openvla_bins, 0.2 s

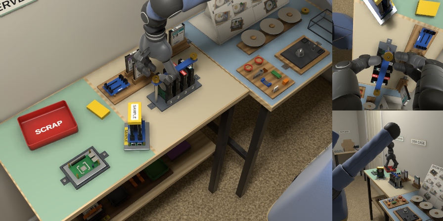R -32 -113 1382, 0 61 80, -79 -49 37, 30, tips 0 -27 159, 15 25 160, -15 25 160. Camera 1170, 0 -61 -79

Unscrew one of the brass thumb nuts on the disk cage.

128 135 138 128 128 128 50 128 128 128 128 128 128 128 128 128
